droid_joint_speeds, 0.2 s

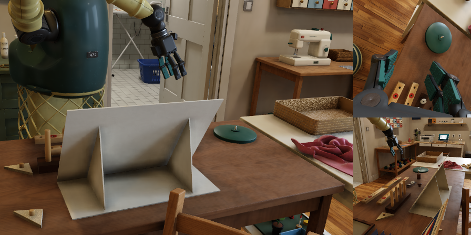R joints 132 26 55 118 105 42 1, 663 57 218, 27 32 -91, 96 -20 21, 67. Torso joints 577. Camera 1692 -1020 567, -64 69 -33, 71 70 8

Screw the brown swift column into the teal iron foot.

[-0.22, -0.11, -0.09, -0.47, 0.26, 0.31, -0.20, 0.40, 0.000]
